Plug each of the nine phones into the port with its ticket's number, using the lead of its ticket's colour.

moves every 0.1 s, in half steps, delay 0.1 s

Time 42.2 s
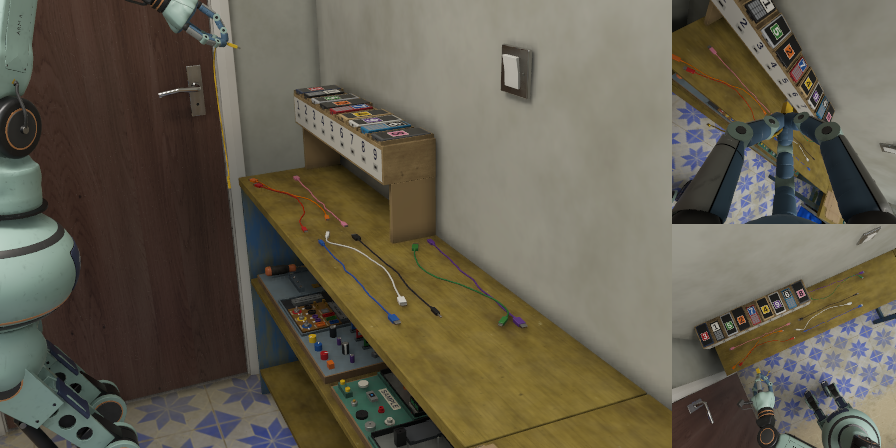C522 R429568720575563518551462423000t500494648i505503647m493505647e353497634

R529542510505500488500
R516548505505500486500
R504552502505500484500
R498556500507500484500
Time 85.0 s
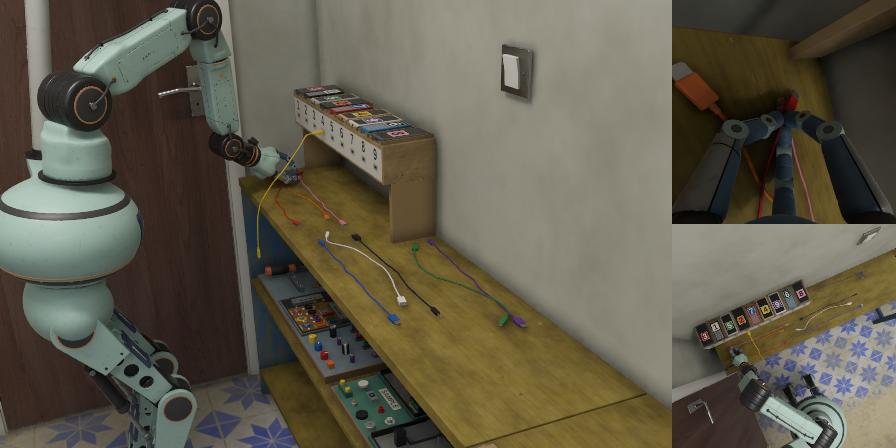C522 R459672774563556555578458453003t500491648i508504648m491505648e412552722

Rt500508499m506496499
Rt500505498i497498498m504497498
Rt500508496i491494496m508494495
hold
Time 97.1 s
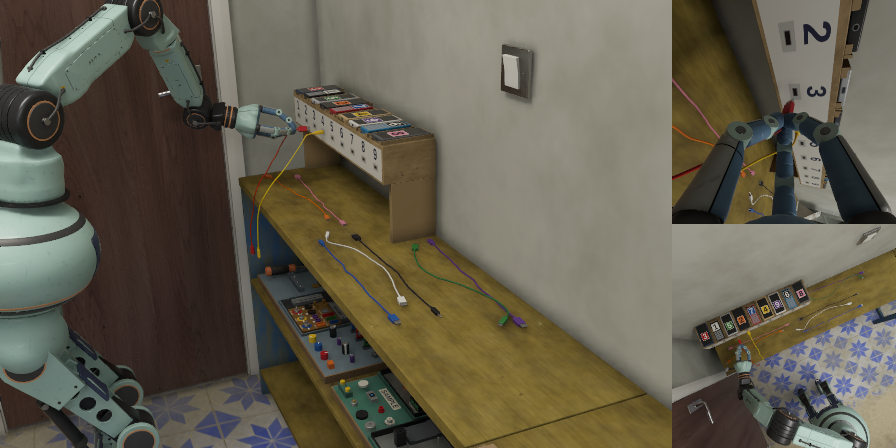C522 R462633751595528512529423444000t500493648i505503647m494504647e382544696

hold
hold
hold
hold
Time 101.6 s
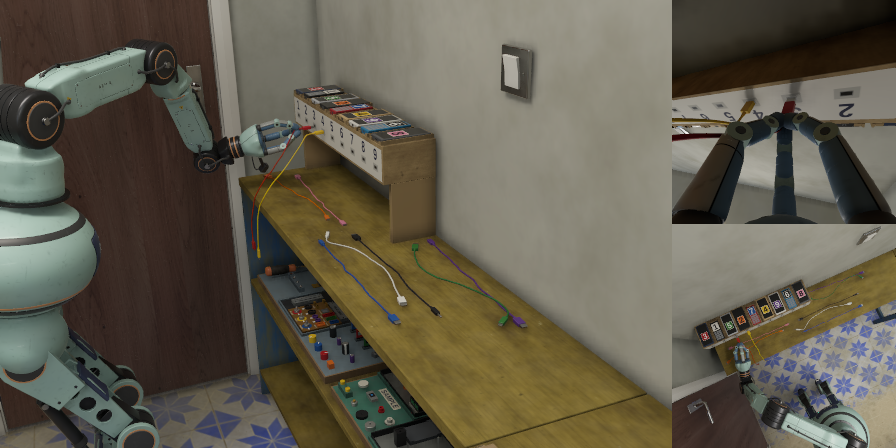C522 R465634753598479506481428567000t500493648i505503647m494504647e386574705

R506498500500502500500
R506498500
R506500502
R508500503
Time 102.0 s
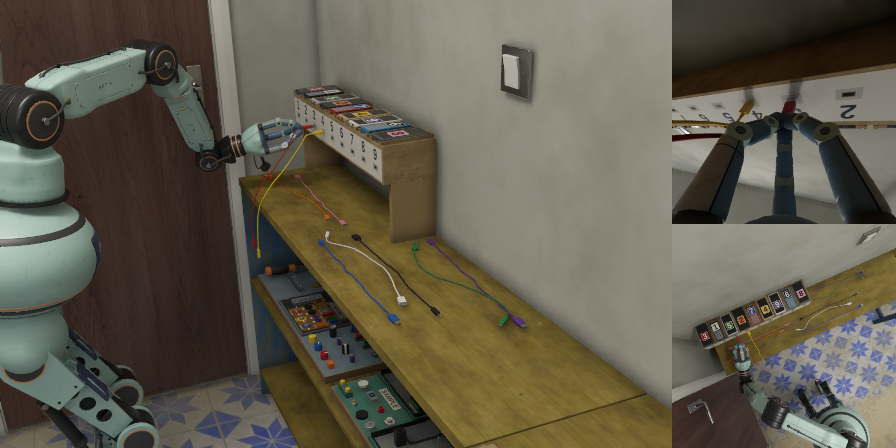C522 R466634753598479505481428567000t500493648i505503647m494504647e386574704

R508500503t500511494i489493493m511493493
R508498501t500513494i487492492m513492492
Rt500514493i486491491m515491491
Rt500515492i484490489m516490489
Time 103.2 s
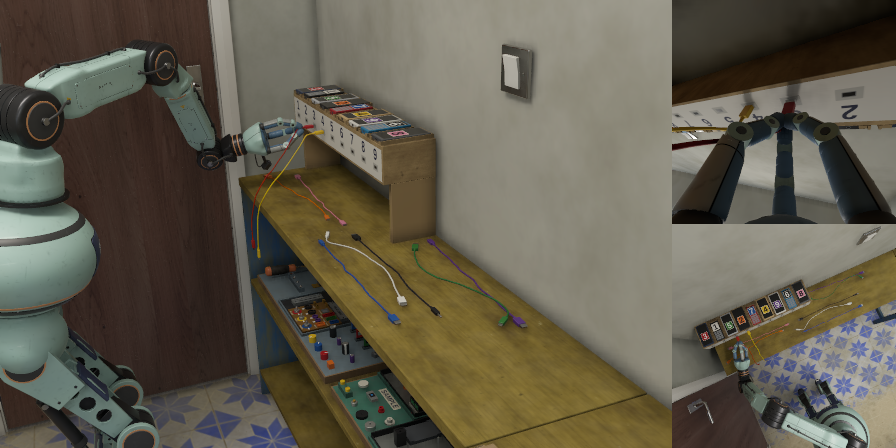C522 R467634753598483503484420559000t500494648i505503647m494504647e385573704

R504494504556500522500
R504494504556500522500
R504496502555500520500
R504496500558500522500
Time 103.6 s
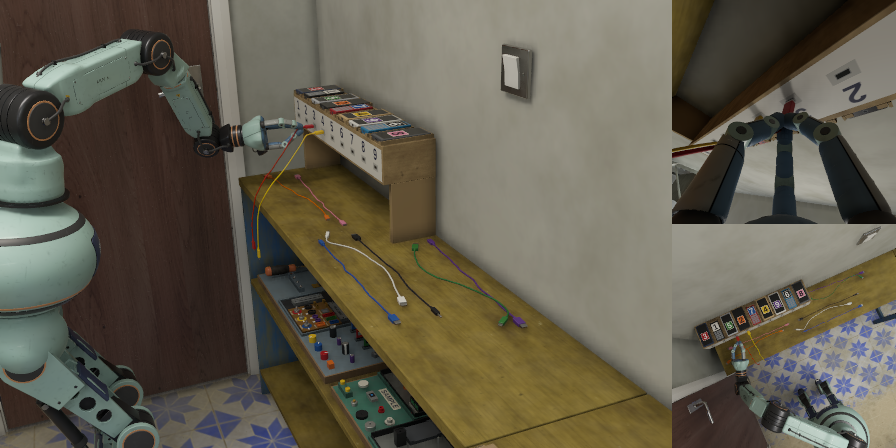C522 R467633754600497499497403523000t500494648i505503647m494504647e384566704

R506494500556500522500
R506494500556500522500
R506496500556500522500
R506496500553500521500
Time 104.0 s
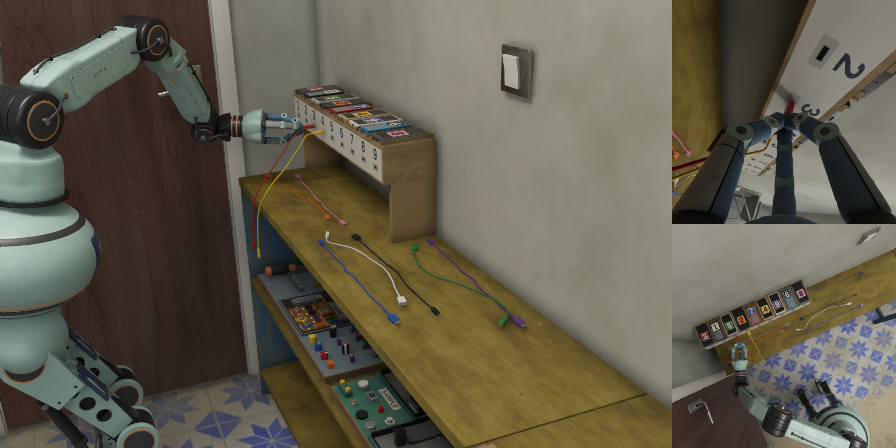C522 R467633754599513501513402482000t500494648i505503647m494504647e384556701

R506496500543500517500
R504496500531500512500
R504498500516500507500
hold
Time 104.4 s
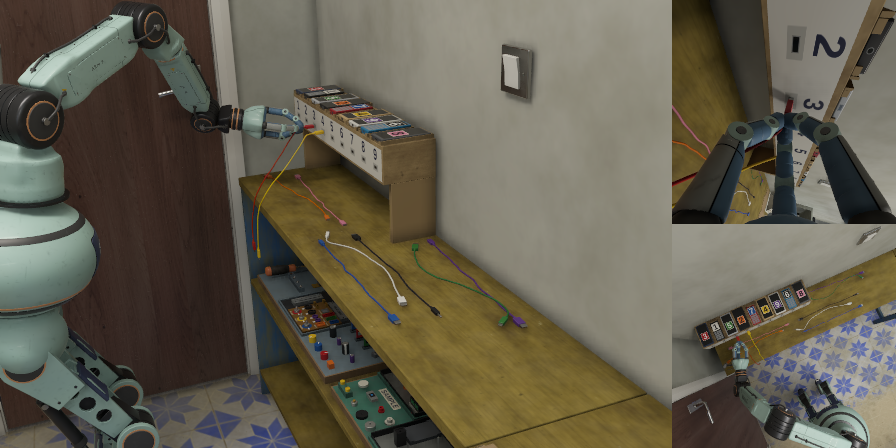C522 R467632754597522506522413456000t500494648i505503647m494504647e384551699

hold
R504502502
R506502502
R508500503
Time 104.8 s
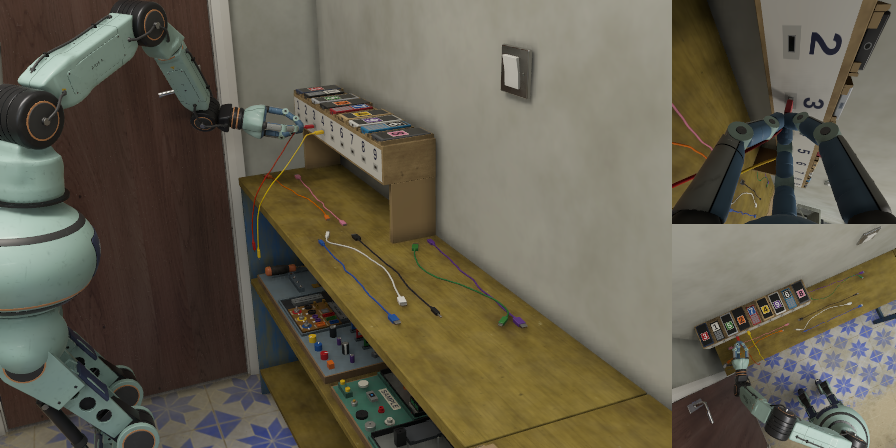C522 R467633754597523506523414455000t500494648i505503647m494504647e384551699

R510500503i482490488m517489488
R512500503t500511495i488493493m512492493
R514502503t500509496i491494495m509494495
R514502505
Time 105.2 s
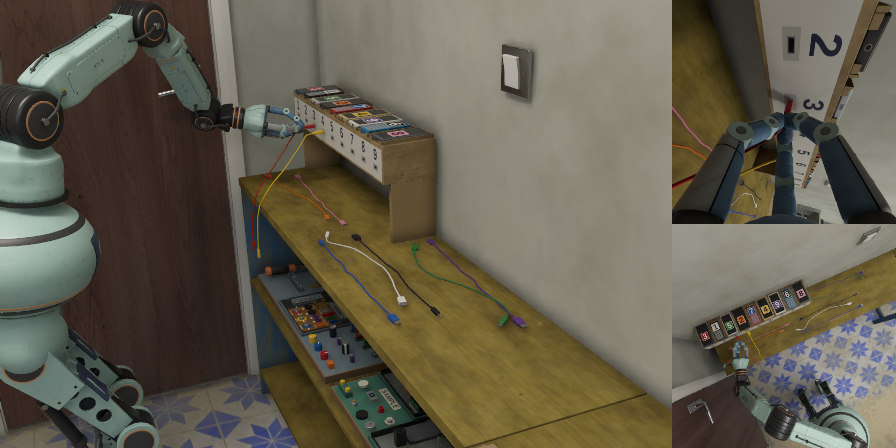C522 R468632754597523506523414455000t500494648i505503647m494504647e384551699

R514500505
R516500505
R518500503
R520500505
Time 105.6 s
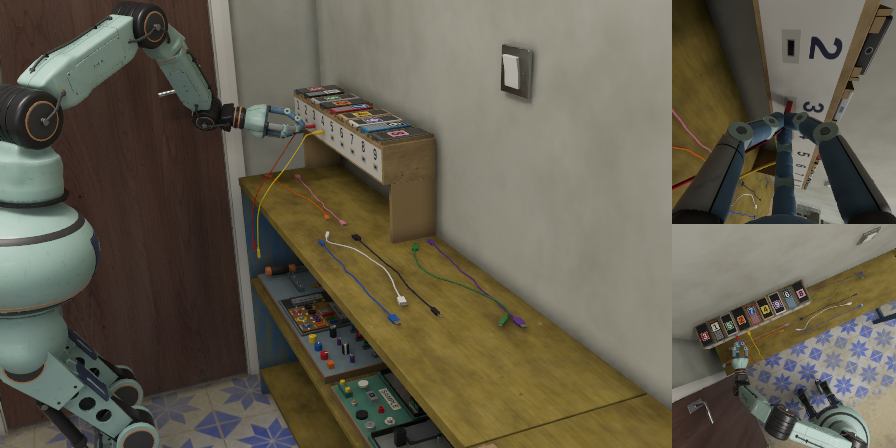C522 R468633754597523506523414455000t500493648i505503647m494504647e384552699

hold
hold
hold
R510502499t500509495i491495495m509495495
R502502498t500504497i496498497m505497497
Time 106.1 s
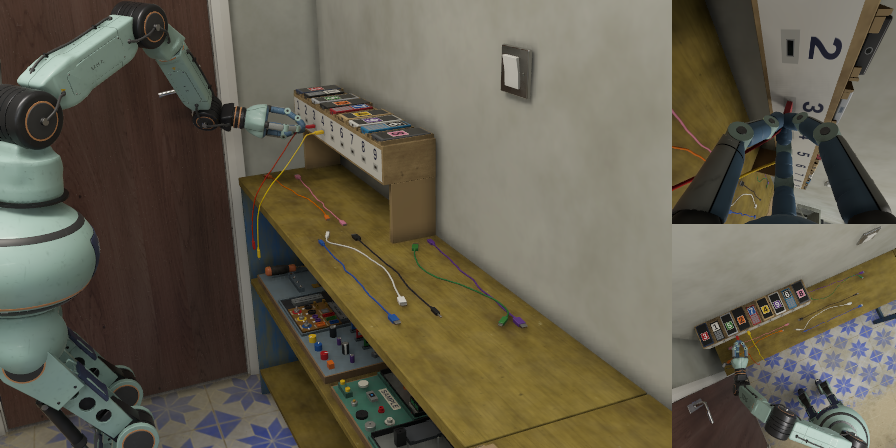C522 R468632754597523506523414455000t500493648i505503647m494504647e384552699

R502502498t500494498i505503499m496503499
Rt500488499i512507500m490506500
R502500498t500489499i512508500m489507500
R496498500m489506501
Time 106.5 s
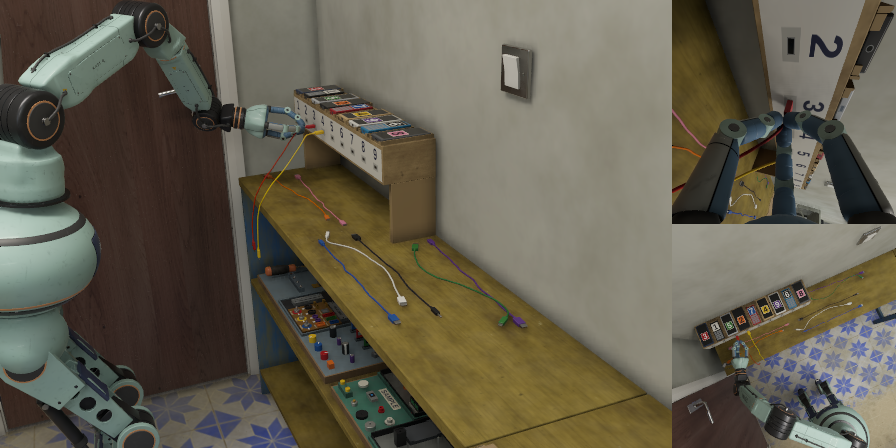C522 R468633754597523506523414455012t500485647i512507646m488507646e384551699

R486488501i504502500m496502500
R474478504
R460468505
R450460503
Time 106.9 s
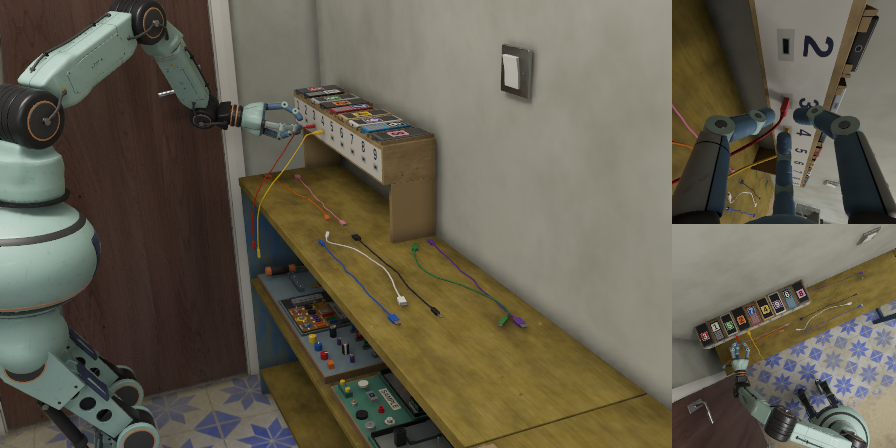C522 R464629755597523506523414455025t500480646i517510646m482510646e381547698

R443446492
R443434482
R449430481
R461436485
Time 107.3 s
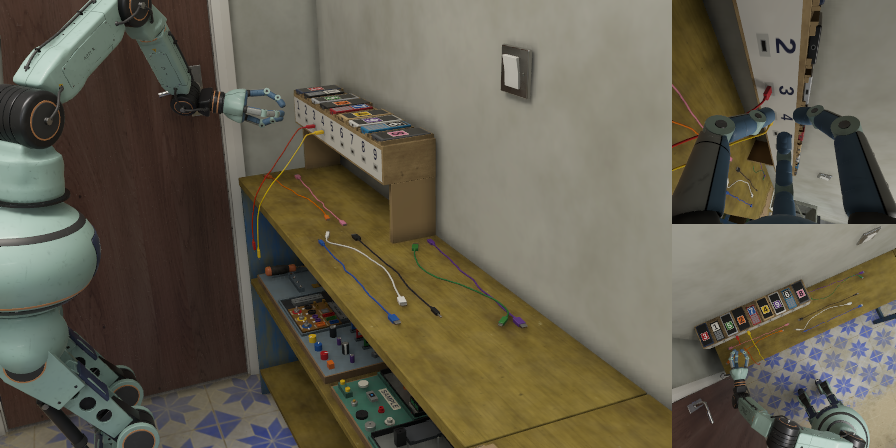C522 R452617752597523507523414455025t500480646i517510646m482510646e374534694

R477462491
R494488496
hold
hold
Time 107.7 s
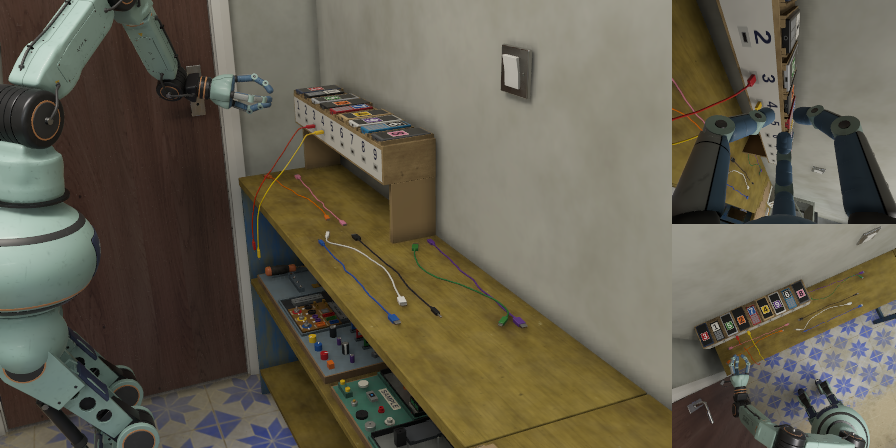C522 R448610751597523506523414455025t500480646i517510646m482510646e372529692

Rt500499500
Rt500491503i508504503m493504503
Rt500471506i525514506m476514506
Rt500456504i542524503m459524503
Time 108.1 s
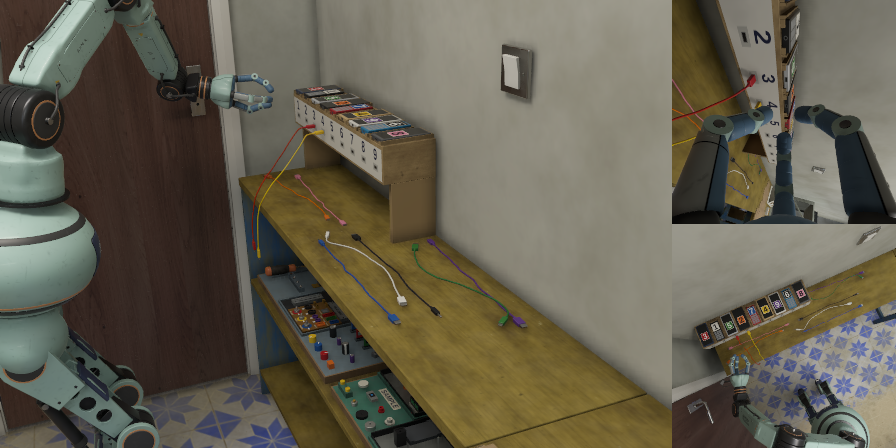C522 R448610751597523506523414455046t500468650i526515650m474515650e372529692

Rt500452497i544526497m456525497
Rm469518494
Rt500481495i515509495
hold
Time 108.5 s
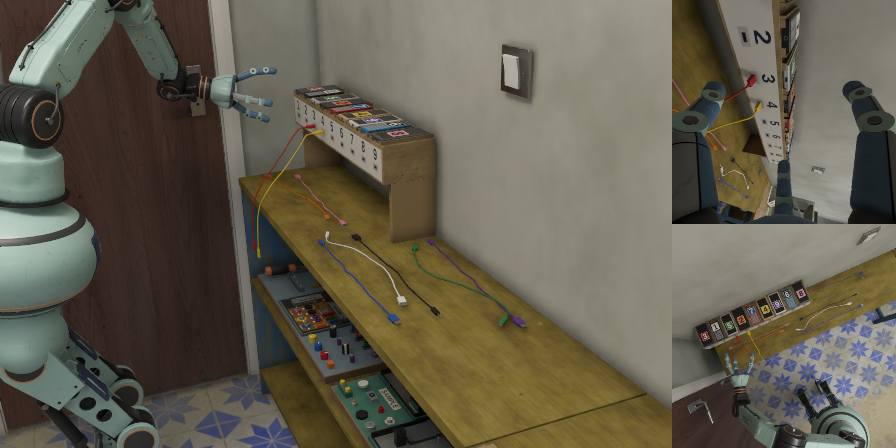C522 R448610751597523506523414455142t500420648i569540648m431540647e372530692

hold
Rt500506500i496498499m505497500
Rt500514500i490494500m510494500
Ri490494500m510494500
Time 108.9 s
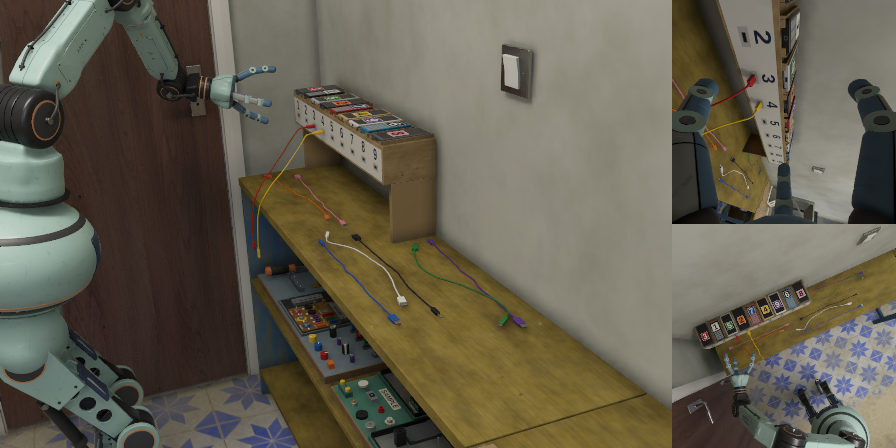C522 R448610751597523506523414455135t500424647i565538647m435537647e372530692

Rt500509499i490495499m509495499
Rt500506500i491495500m509495500
Rt500505500i490494500m510494500
Rt500506500i490494500m511494500
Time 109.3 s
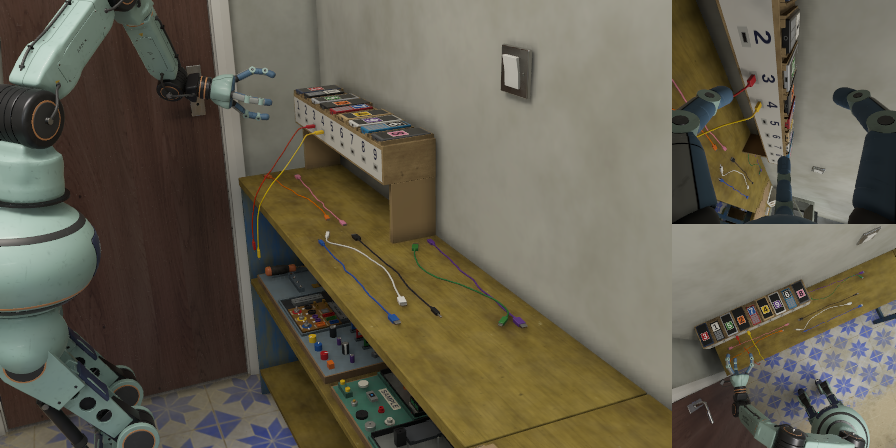C522 R448610751597523506523414455109t500435647i553531647m447531647e372530692

Rt500507500i490494500m510494500
Rt500508500i490494500m510494500
Rt500508500i490494497m510494497
Rt500508500i490494494m510494494
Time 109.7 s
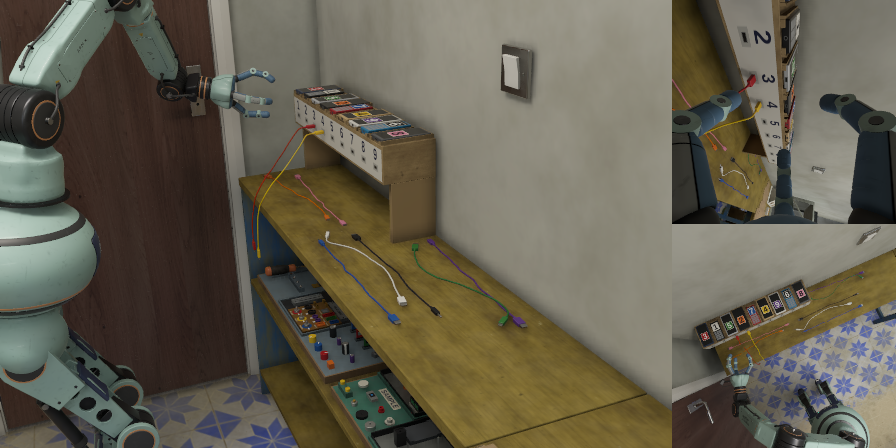C522 R448610751597523506523414455083t500444647i540523646m460523646e372530692

Rt500509500i490494490m510494490
Rt500509500i489494489m511494489
Rt500512494i490494492m510494492
Rt500512490i491495496m509495496
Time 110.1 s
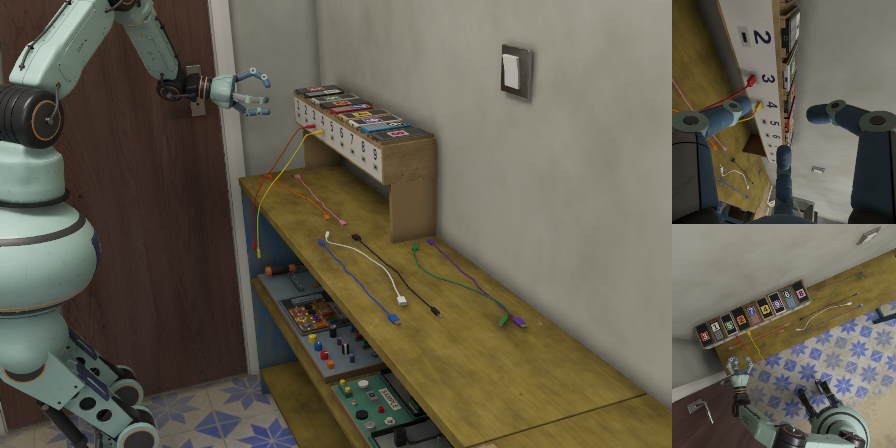C522 R448610751597523506523414455054t500457645i526515634m474515634e372530692

Rt500512488i492495499
Rt500511491i495497499m505497499
Rt500509496i497498500m504498500
Rt500506499
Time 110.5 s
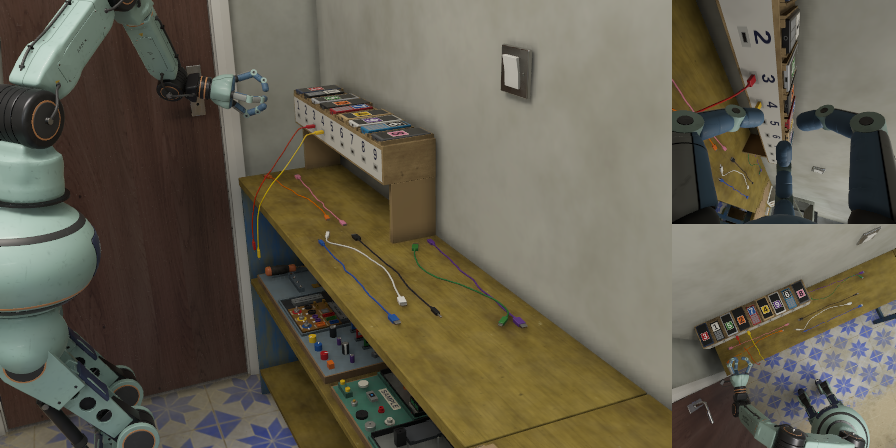C522 R448610751597523506523414455033t500472633i519511633m480511632e372530692

Rt500505500
Rt500504500
Rt500504500
hold
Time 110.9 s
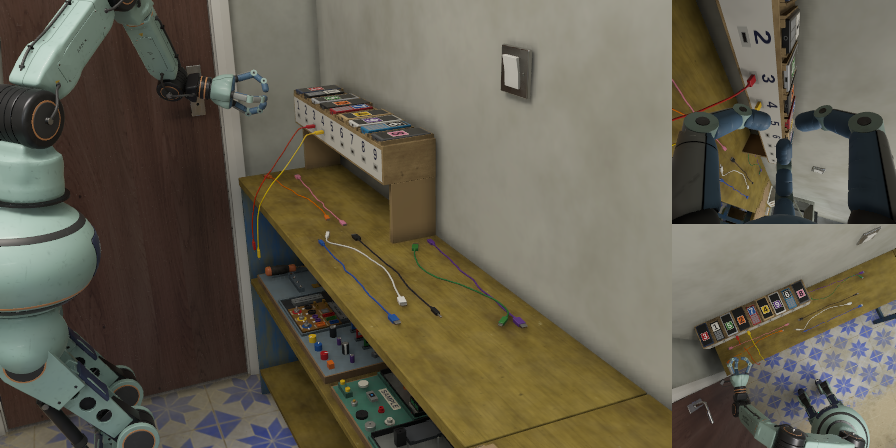C522 R448610751597523506523414455027t500478633i519511633m482511633e372530692

hold
hold
R503494490
R509488477
R515478459
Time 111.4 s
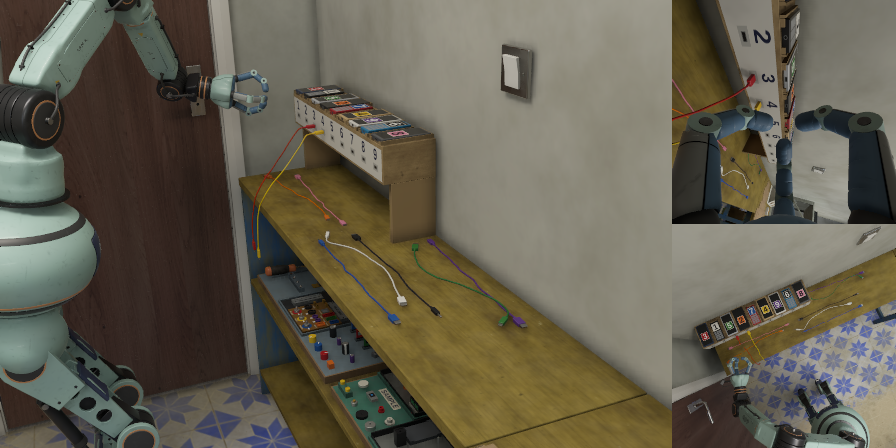C522 R449610750597523506523414455027t500479633i519511633m482511633e372528691

R522470444
R524466436
R524468438
R517476453
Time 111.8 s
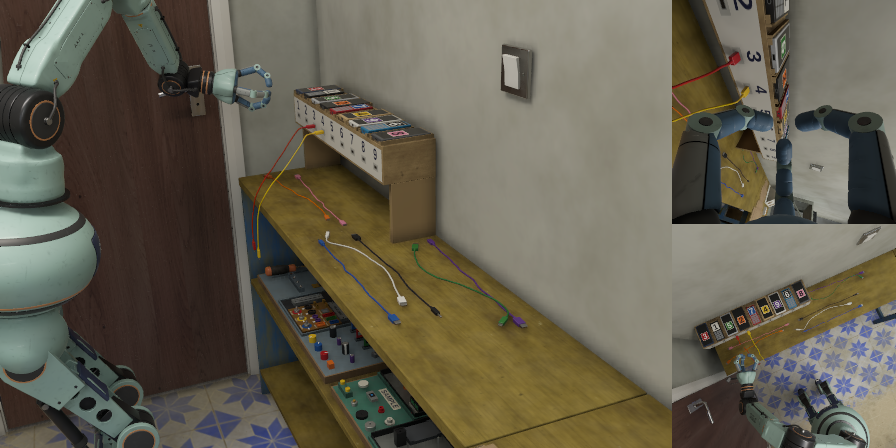C522 R453603738597523507523414455027t500479633i519511633m482511633e374519681

R512484469
R505492486
hold
hold
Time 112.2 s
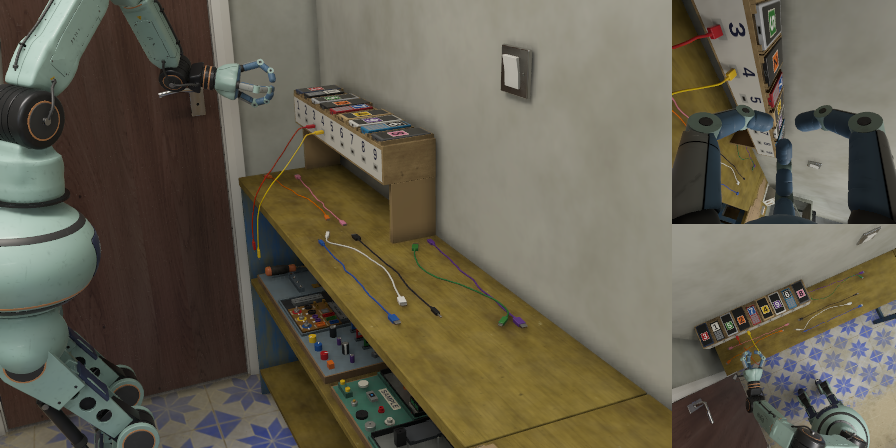C522 R455600732597523506523414455026t500479633i519511633m482511633e374517678

hold
hold
B501501500
B506505500
B515511500
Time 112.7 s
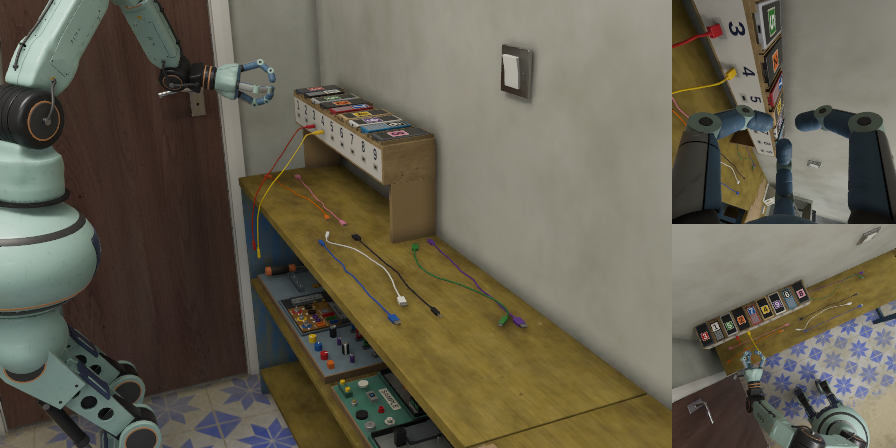C522 R455600733597522506523414455026t500479633i519511633m482511633e375517679

B524519500
B532526500
B538530501
B540532501
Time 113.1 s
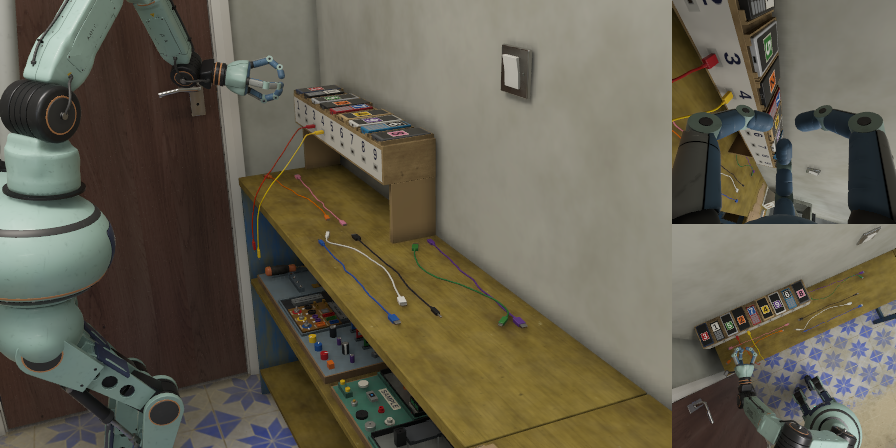C522 R463600748597523506523414455026t500479633i519511633m482511633e382517694

B536529500
B532525500
B523518501
B514511501
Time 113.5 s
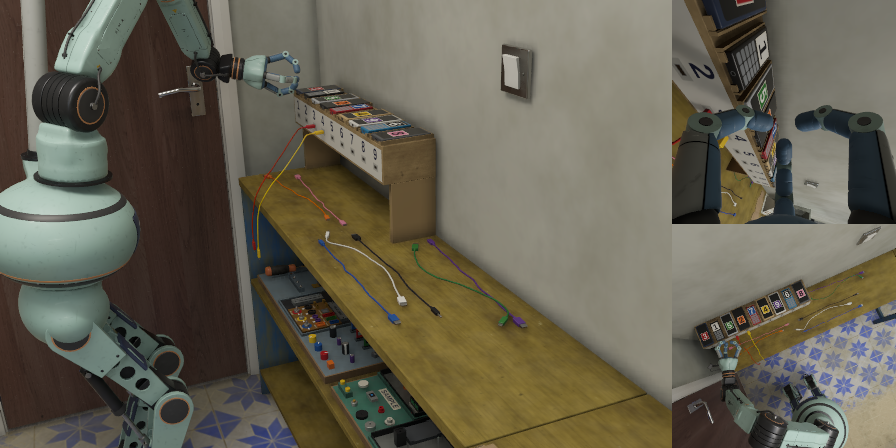C522 R471601765597523506523414455026t500479633i519511633m482511633e390517710

hold
hold
hold
hold
